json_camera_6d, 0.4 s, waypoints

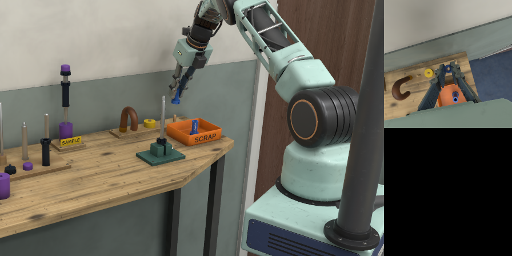R -47 -115 1790, -33 71 62, 79 -16 60, 17. Camera 624, 7 -94 -34
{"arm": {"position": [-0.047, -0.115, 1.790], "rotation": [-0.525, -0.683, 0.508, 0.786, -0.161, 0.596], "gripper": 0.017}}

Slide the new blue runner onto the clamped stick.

{"arm": {"position": [-0.051, -0.182, 1.666], "rotation": [-0.527, -0.679, 0.511, 0.785, -0.160, 0.598], "gripper": 0.011}}
